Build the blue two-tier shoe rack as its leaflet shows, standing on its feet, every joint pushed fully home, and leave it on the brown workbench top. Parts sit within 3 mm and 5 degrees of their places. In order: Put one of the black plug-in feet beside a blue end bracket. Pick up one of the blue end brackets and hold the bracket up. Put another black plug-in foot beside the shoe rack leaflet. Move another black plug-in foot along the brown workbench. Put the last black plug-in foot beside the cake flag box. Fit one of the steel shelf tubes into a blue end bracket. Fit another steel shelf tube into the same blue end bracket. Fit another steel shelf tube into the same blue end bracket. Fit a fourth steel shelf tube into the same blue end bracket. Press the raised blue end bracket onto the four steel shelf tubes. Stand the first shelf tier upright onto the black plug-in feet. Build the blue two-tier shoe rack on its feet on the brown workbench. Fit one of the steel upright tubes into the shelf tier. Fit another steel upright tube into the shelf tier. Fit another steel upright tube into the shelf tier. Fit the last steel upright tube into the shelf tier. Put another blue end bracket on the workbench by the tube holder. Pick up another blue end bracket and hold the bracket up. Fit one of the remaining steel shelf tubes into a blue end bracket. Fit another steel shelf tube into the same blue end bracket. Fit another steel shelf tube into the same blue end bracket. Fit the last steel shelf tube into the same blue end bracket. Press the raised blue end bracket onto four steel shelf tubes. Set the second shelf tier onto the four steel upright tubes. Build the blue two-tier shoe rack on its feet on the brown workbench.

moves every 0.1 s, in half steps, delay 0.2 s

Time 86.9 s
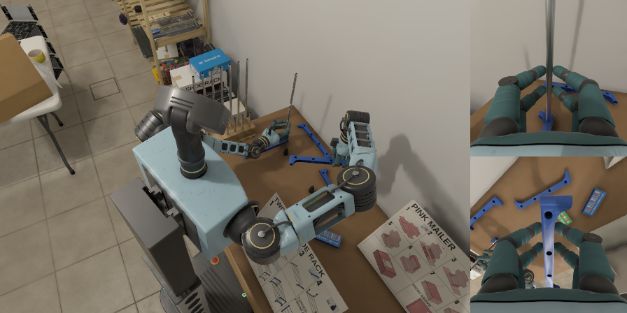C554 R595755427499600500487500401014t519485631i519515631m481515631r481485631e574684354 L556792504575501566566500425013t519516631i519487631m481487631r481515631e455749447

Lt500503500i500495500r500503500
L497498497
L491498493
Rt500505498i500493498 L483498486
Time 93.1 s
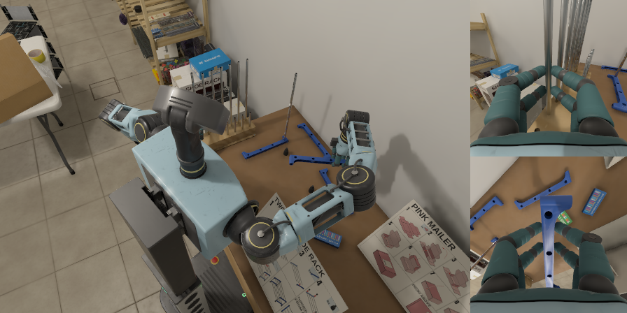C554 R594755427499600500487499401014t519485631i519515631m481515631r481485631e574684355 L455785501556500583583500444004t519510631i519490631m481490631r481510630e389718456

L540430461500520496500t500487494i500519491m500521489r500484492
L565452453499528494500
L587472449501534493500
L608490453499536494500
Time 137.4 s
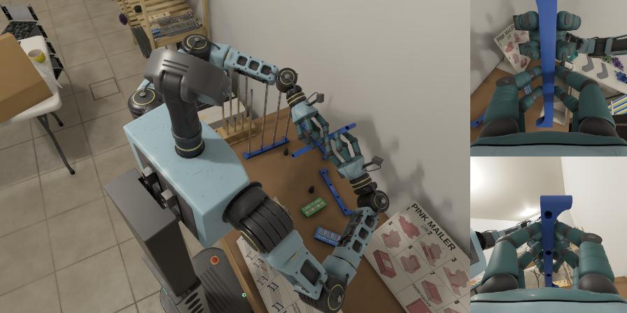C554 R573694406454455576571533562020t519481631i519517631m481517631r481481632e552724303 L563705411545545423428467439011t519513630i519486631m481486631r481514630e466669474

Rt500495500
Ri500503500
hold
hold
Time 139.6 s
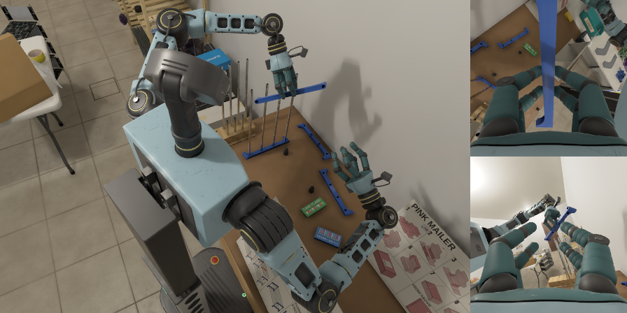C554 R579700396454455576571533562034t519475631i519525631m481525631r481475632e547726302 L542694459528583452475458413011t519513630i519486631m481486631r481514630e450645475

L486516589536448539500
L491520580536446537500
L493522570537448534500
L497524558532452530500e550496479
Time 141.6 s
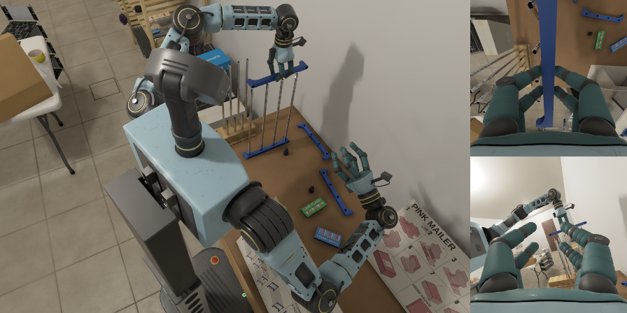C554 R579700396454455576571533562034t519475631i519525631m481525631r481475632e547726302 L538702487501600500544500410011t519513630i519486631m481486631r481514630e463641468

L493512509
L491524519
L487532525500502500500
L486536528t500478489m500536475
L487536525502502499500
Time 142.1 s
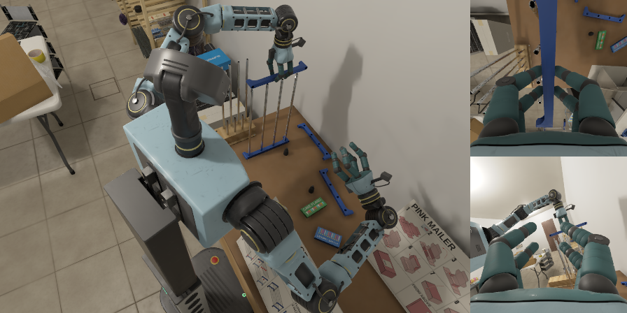C554 R579700396454455576571533562034t519475631i519525631m481525631r481475632e547726302 L538704488501600500544499410011t519513630i519486631m481486631r481514630e463643469

L490528517
L492520508
R497498497 L494512502
hold
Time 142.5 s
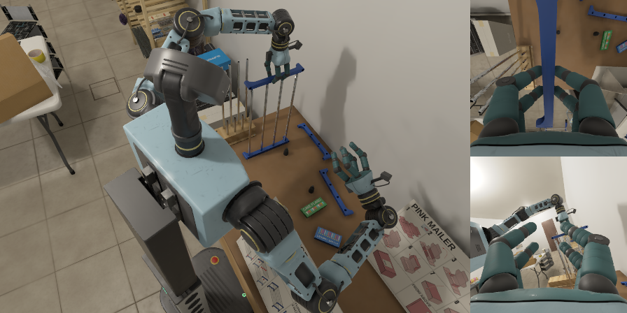C554 R579700396454455576571533562034t519475631i519525631m481525631r481475632e547726302 L536710493501600500543500410011t519513630i519486631m481486631r481514630e462645471

hold
R497498499
L497498499
hold
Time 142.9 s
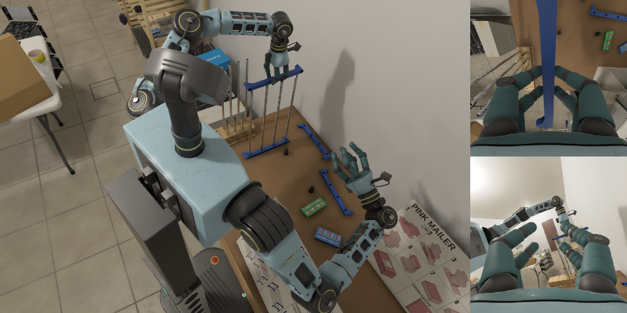C554 R579700396454455576571533562034t519475631i519525631m481525631r481475632e547726302 L536711493501600501543500410011t519513630i519486631m481486631r481514630e462645471

hold
L497500499
L497504499
L497508499501500502500
L497512499
L497516499
L497520499
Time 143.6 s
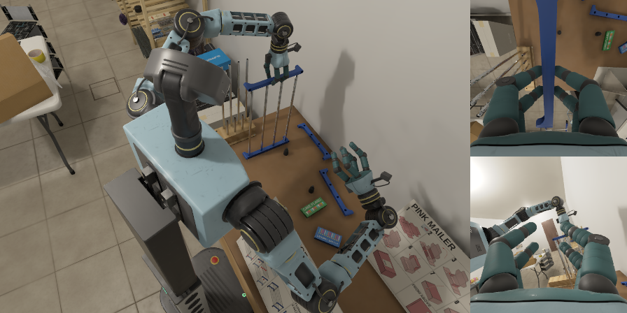C554 R579700396454455576571533562034t519475631i519525631m481525631r481475632e547726302 L536712493500600501543501410011t519513630i519486631m481486631r481514630e462646471

L497522497
L497528497
L497534499e503526507
L498538501e501530508
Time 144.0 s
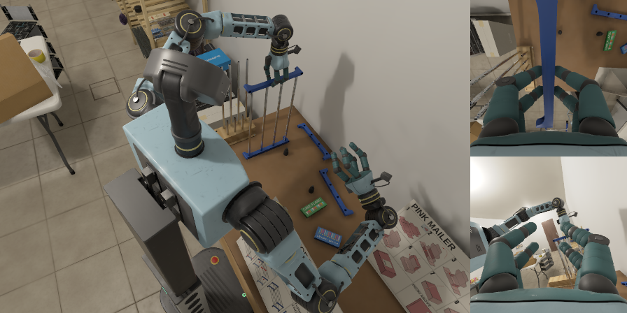C554 R578699396454454576571533562034t519475631i519525631m481525631r481475632e547726302 L536715492501600501543501410011t519513630i519486631m481486630r481514630e463647471

L497540503t500476487m500535477e501526506
L497540503
hold
L495526504
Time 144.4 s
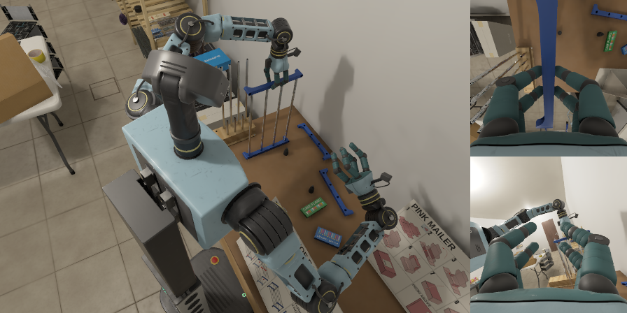C554 R578699396454454576571533562034t519475631i519525631m481525631r481475632e547726303 L536717492501600502543501410011t519513630i519486631m481486630r481514630e463650472

L495516504
L495508504
L494502502
L496498502
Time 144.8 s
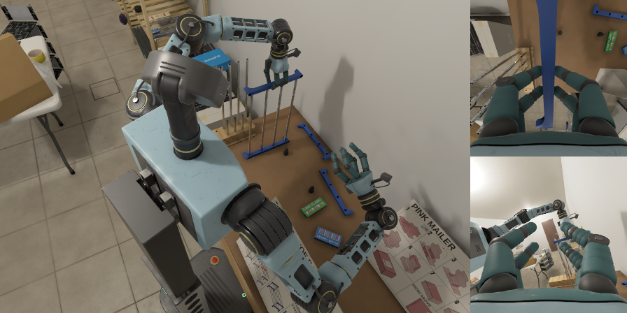C554 R579700396454454576571533562034t519475631i519525631m481525631r481475632e548726303 L536717492501600501543501410011t519513630i519486631m481486630r481514630e463650472

hold
hold
hold
Lt500482491i500529484m500528485r500473485
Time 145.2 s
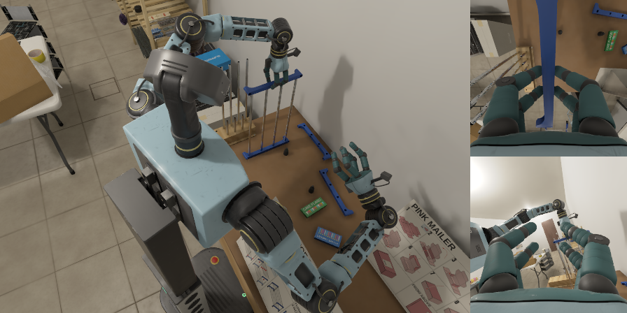C554 R579700396454455576571533562034t519475631i519525631m481525631r481475632e547726302 L536717493500600501543501410012t519513630i519486631m481486631r481514630e463649472

Lt500494497i500511496m500510496r500490496
Lt500501500i500499500m500499500r500501500
Lt500503500i500497500m500497500r500503500
Lt500504500i500495500m500495500r500504500
Lt500518500i500483499m500483499r500517500
Lt500529501i500472500m500472500r500529501
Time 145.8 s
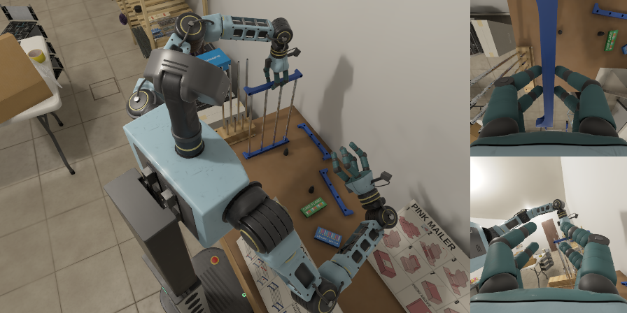C554 R579700396454455576571533562034t519475631i519525631m481525631r481475632e547726302 L536717493500600501543501410018t519517630i519482631m481483631r481517630e462649472

Lt500532501i500468500m500468500r500532500
Lr500523500
hold
hold
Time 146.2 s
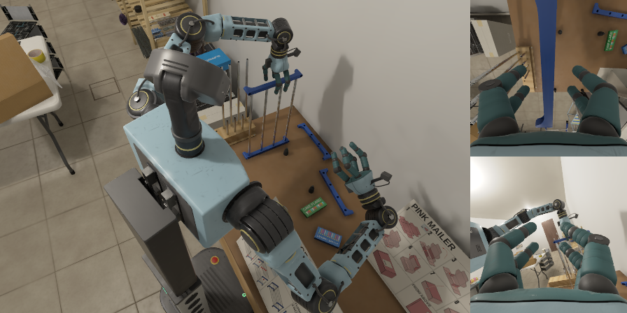C554 R579700396454455576571533562034t519475631i519525631m481525631r481475632e547726302 L536717493500600501543501410082t519550632i519452632m481452631r481548631e462649472

hold
R499498498
R503492492 L497490499
R510484483 L497480499
R518466471 L497462499502500499500
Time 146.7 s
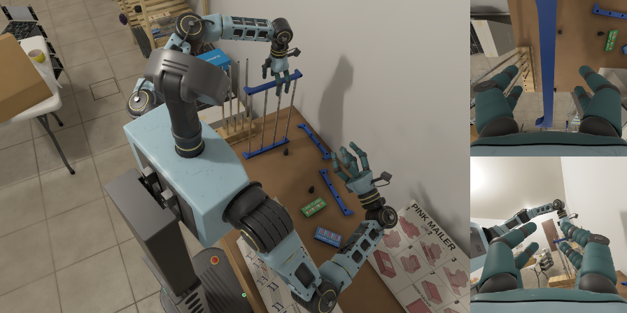C554 R579699396454455576571533562034t519475631i519525631m481525631r481475632e547726302 L536717493500600501543501410090t519553631i519447631m481447631r481552631e462649472

R526448458 L501450497505500502500
R532426447500502500500 L509442501513500505500
R536412441 L518444501524498509500
R531408441 L526456504533498512500
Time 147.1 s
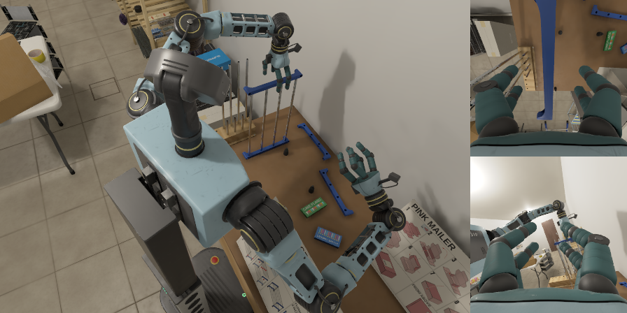C554 R584690389454455577571534562034t519475631i519525631m481525631r481475632e549724299 L537708493499600505543505410090t519553631i519447631m481447631r481552631e463647471

R526416445 L530472504538496512500
R516434456502498499500e519472479 L528486505535496511500
R509454466 L521494504529498507500
R502474480 L510498502519498503500
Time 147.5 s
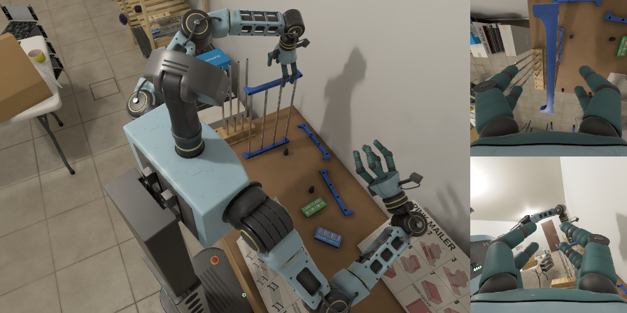C554 R588679382455455577571534562034t519475631i519525631m481525631r481475632e553719294 L541704494493597522543523413090t519553631i519447631m481447631r481552631e470643465

hold
L496500502
hold
hold
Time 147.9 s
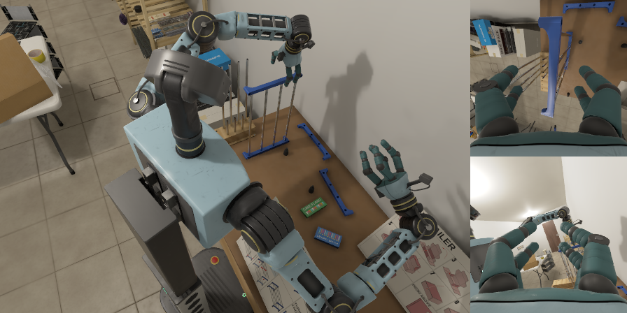C554 R589676379454455576571533562034t519475631i519525631m481525631r481475632e553717293 L543704495491595530544530415090t519553631i519447631m481447631r481552631e473643463

hold
hold
B500499500
B498493500
B494481500
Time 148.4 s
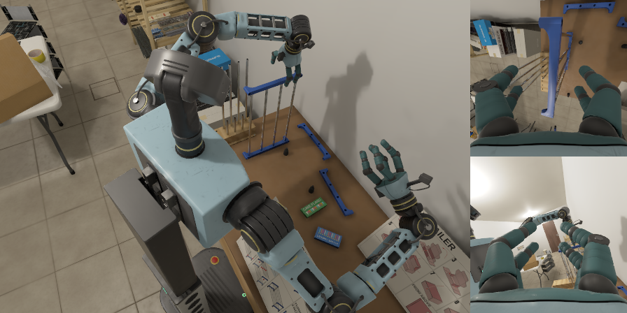C554 R589676379454455576571533562034t519475631i519525631m481525631r481475632e554717293 L543704495491595530544530415090t519553631i519447631m481447631r481552631e473643463

R499498494 B491467499
B489457499
R509502481501500502500 B487452499
B486452499
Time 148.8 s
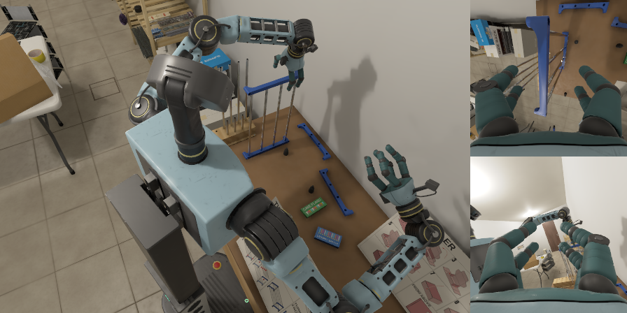C554 R595675365454455576571533562034t519475631i519525631m481525631r481475632e559717281 L550704481491595529544530415090t519553631i519447631m481447631r481552631e479643451

B488457499
B491466500
B494478500
hold
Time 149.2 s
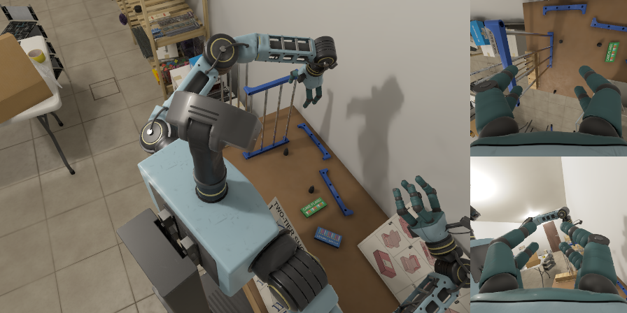C554 R604676348455454576571533562034t519475631i519525631m481525631r481475632e567717263 L558703464491595530543531415090t519553631i519447631m481447631r481552631e487643434

hold
hold
hold
hold
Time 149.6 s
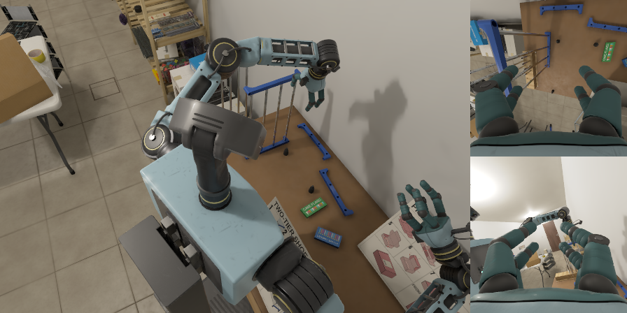C554 R603675349454455577571534562034t519475631i519525631m481525631r481475632e568717261 L558704465491595529544530415090t519553631i519447631m481447631r481552631e488643432

hold
hold
R496498500
hold
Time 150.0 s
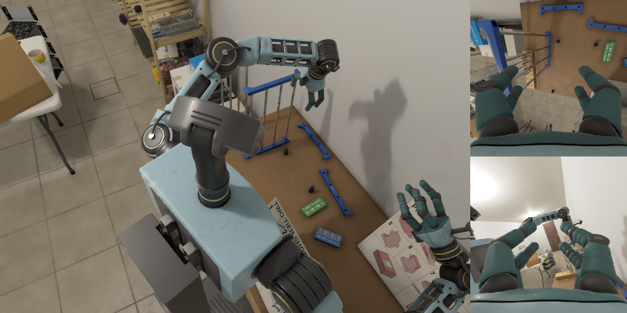C554 R604676347455454577571534562034t519475631i519525631m481525631r481475632e568717261 L559704463491595530543531415090t519553631i519447631m481447631r481552631e488643432

hold
hold
hold
hold
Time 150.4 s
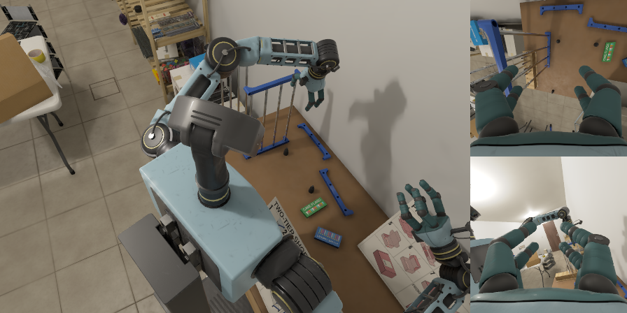C554 R604675347455455577571534562034t519475631i519525631m481525631r481475632e568717261 L559704463491595530544530415090t519553631i519447631m481447631r481552631e488643432

R497502499 L497502499
R496510500e503512503 L496512500e504516498
R496522502e503526503 L496524502e504528498
R496538502e503540503 L496538500e504544498
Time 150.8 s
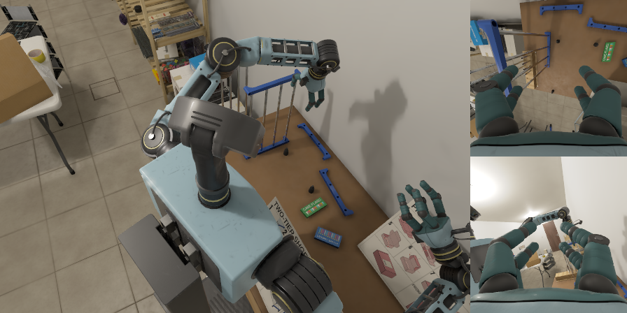C554 R604676347455455577571534562034t519475631i519525631m481525631r481475632e568717261 L559704463491595530544530415090t519553631i519447631m481447631r481552631e488643432

R496550500e502550504 L496552500e504554500
R496564500e499558503 L496564500e503562501
R496566500e499560503 L496566500e504564500
R496564500e500560504 L496564500e504564500
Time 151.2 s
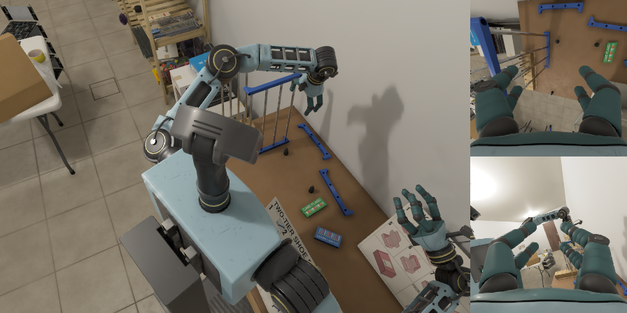C554 R604685347455454577571534562034t519475631i519525631m481525631r481475632e568725261 L559714463491595530543530415090t519553631i519447631m481447631r481552631e488651432

R496558500e502558504 L496560500e504562500
R496556500e502556504 L496558500e504560500
R496552500e503554503 L496554500e504558498
R496552500e503554503 L496552500e504558498
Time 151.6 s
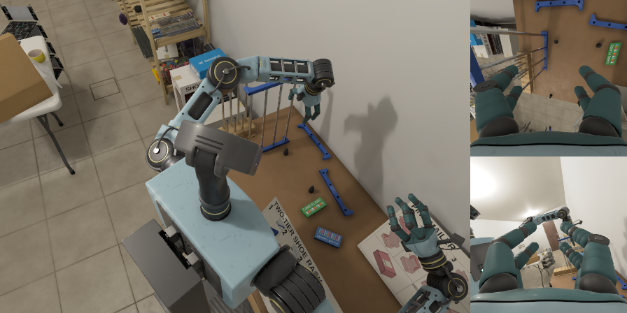C554 R604694347455454577571534562034t519475631i519525631m481525631r481475632e568734261 L559723463491595530543530415090t519553631i519447631m481447631r481552631e488660432

R497554499e503556503 L497554499e504558498
R497554499e503556503 L497554499e504560498
R497554499e503556503 L497554499e504560498
R496554500e503556503 L496554500e504560498
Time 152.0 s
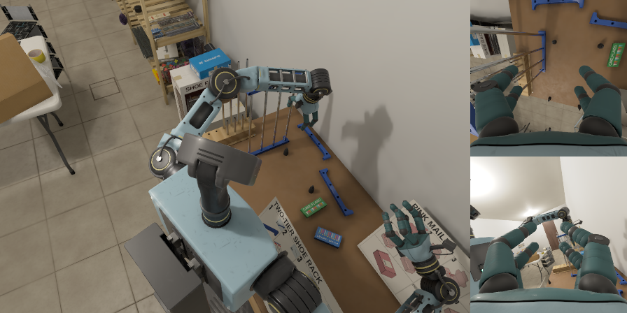C554 R604703347455455577571534562034t519475631i519525631m481525631r481475632e568743261 L559732463491595530544530415090t519553631i519447631m481447631r481552631e488669432

R496554500e503556503 L496554500e504560498
R496554500e503556503 L496556500e504560498
R496556500e502556504 L496556500e504560498
R496552502e503556503 L496554502e504558498
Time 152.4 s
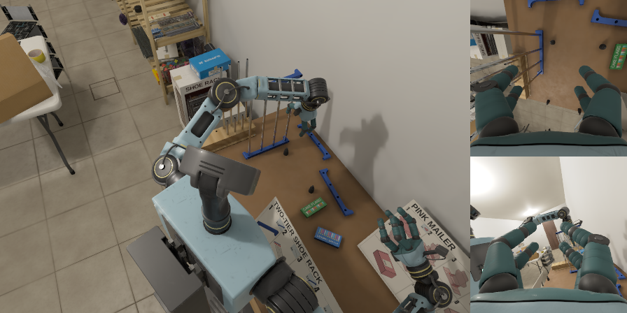C554 R604713347454455577571534562034t519475631i519525631m481525631r481475632e568753261 L558742463491595530544530415090t519553631i519447631m481447631r481552631e488679432

R496544502e505554502 L498544501e503556497
R497530499e505542502 L497532499e503544497
R497516499e504524500
hold
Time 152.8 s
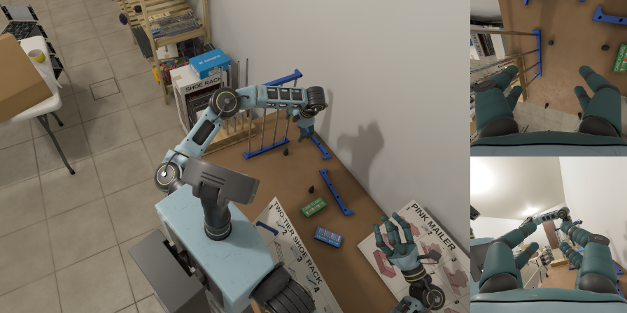C554 R604720347454455577571534562034t519475631i519525631m481525631r481475632e568761261 L559748463491595530543530415090t519553631i519447631m481447631r481552631e488687432

hold
hold
hold
L501502502506498499500
L504504505514496498500e509506496
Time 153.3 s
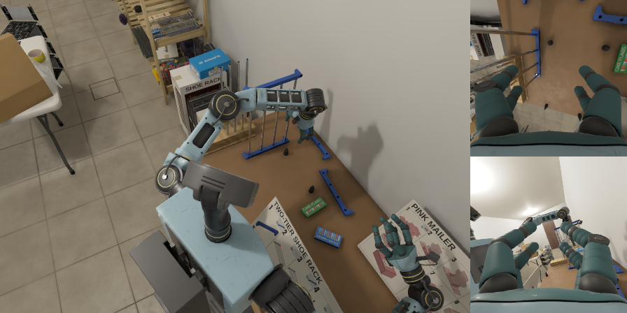C554 R604721347455455577571534562034t519475631i519525631m481525631r481475632e568762261 L559749463491595530544531415090t519553631i519447631m481447631r481552631e488688432

L511506506529492496500e515508494
L517510508541488493500e521508489
L522514510554484488500e525512487
L525516513563480484500e529520485
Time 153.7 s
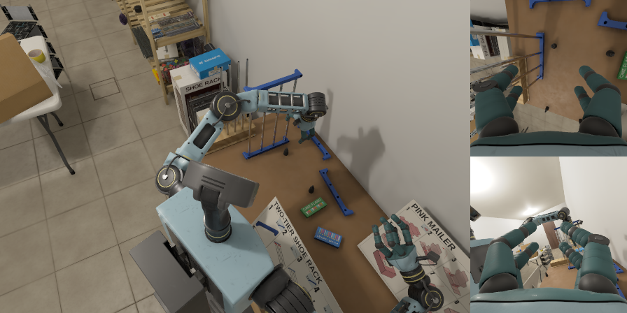C554 R604721347455455577571534562034t519475631i519525631m481525631r481475632e568763261 L561750465491589544548543424090t519553631i519447631m481447631r481552631e490689431

L523520514568480475500e528526490
L520522515568480470500e527534492
L513524516567482464500e524538496
L510526518565482459500e522552501
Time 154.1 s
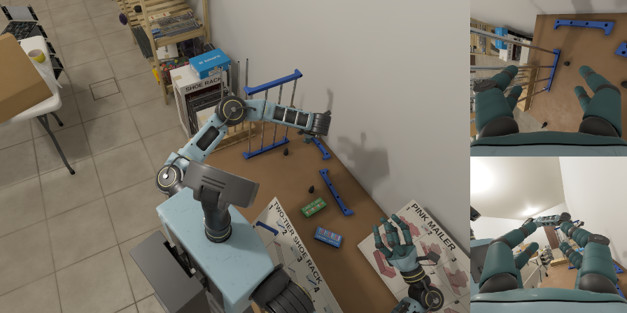C554 R604721347455455577571534562034t519475631i519525631m481525631r481475632e568762261 L565753468494568573563559449090t519553631i519447631m481447631r481552631e494692429

L505526515563484455500e522554499
L501528517560486452500
L495528518558488448500
L491528519557488447500
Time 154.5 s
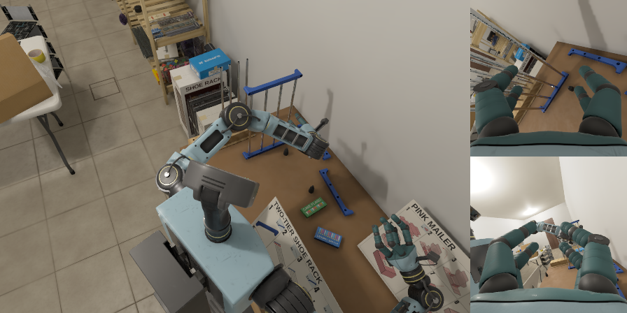C554 R604721347455455577571534562034t519475631i519525631m481525631r481475632e568762261 L566757471499543590578557474090t519553631i519447631m481447631r481552631e498700429

L483530521554488444500
L475532522552488445500
L463536525549484446500
L448538527543476449500
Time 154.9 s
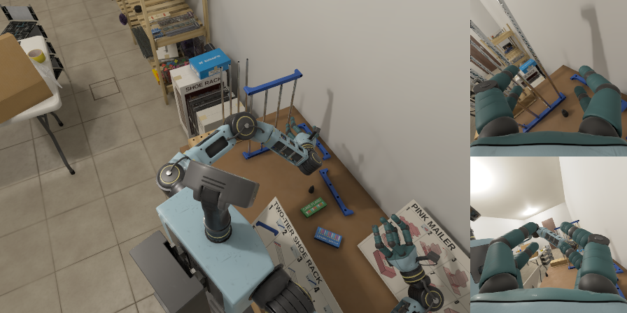C554 R604721347455455577571534562034t519475631i519525631m481525631r481475632e568763261 L564761475500510599595532497090t519553631i519447631m481447631r481552631e502709427

L430536530533464455500
L415534530521454463500
L410528528508450473500
L413520525498448481500
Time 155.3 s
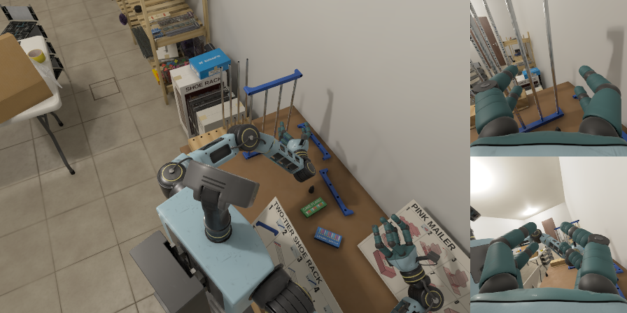C554 R604721347455455577571534562034t519475631i519525631m481525631r481475632e568763261 L555766479484495599598509516090t519553631i519447631m481447631r481552631e503721426

L429512518494456487500
L448506512494468492500
L470504506496480495500
L484500503497490497500
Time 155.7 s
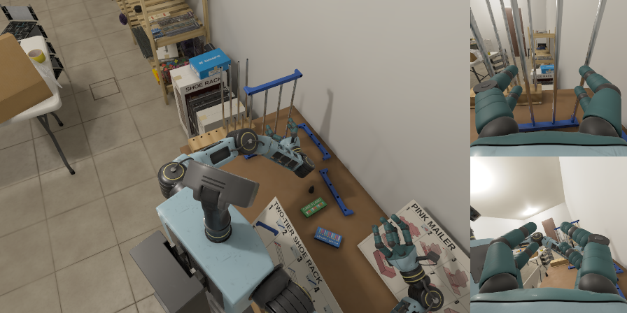C554 R604721347455455577571534562034t519475631i519525631m481525631r481475632e568763261 L542769483460498592592500540090t519553631i519447631m481447631r481552631e502726426

hold
hold
hold
hold
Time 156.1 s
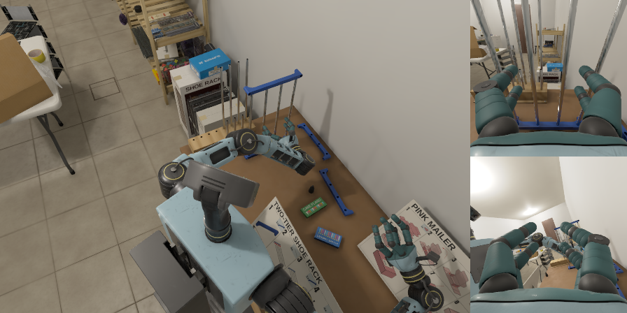C554 R604721347455455577571534562034t519475631i519525631m481525631r481475632e568763261 L541769483456500590590500544090t519553631i519447631m481447631r481552631e502726426

hold
L496500502
hold
hold
L498498501
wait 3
L491500508
L486498519
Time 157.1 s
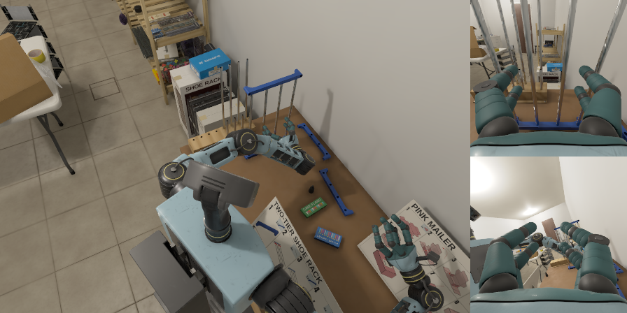C554 R604721347455455577571534562034t519475631i519525631m481525631r481475632e568763261 L541769483456500590590500544090t519553631i519447631m481447631r481552631e502726426

L477498536
L471496550
L466498563
L464498568
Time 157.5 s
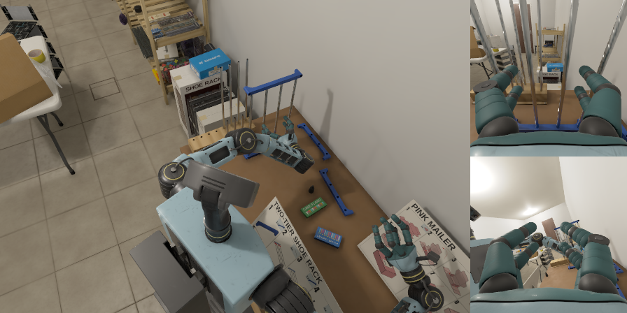C554 R604721347455455577571534562034t519475631i519525631m481525631r481475632e568763261 L538769488456500590590500544090t519553631i519447631m481447631r481552631e500725428

L464498563
L470498552503502501500
L477498538
L485498526
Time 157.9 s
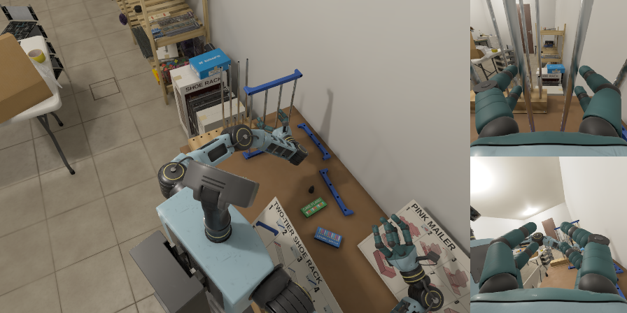C554 R604721347455455577571534562034t519475631i519525631m481525631r481475632e568763261 L534769497456500590590500544090t519553631i519447631m481447631r481552631e497725432

L489498514500500500500
hold
hold
hold
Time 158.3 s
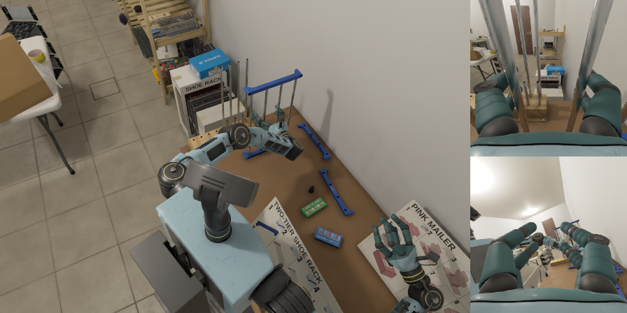C554 R604721347455455577571534562034t519475631i519525631m481525631r481475632e568763261 L531769502456499590590500544090t519553631i519447631m481447631r481552631e496726433

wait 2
Lt500496500i500505500m500506500r500496500
hold
L497500499t500496500i500505500r500496500
Lt500496500i500505500m500506500r500496500
